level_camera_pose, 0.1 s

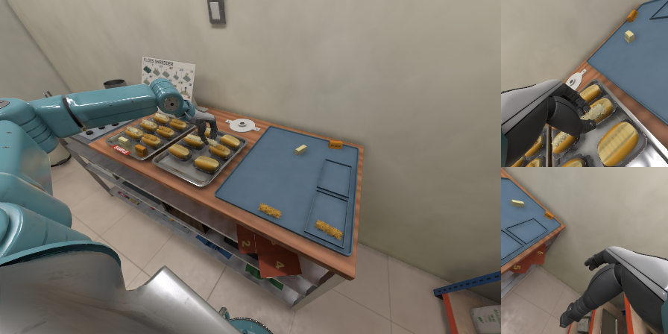R 460 219 96, 0 100 0, 52 0 85, 96, tips 15 -12 123, 21 106 124, 4 106 125. L -158 367 530, 0 100 0, -49 0 -87, 17, tips 15 -32 125, 21 -63 126, 5 -65 125. Base. Head 32 44. Camera 491, 0 69 72, 100 0 0
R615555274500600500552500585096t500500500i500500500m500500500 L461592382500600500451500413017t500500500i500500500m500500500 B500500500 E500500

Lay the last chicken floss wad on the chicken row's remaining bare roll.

L447592387500600500449500414002t501495499i500503499m500501500 E499500
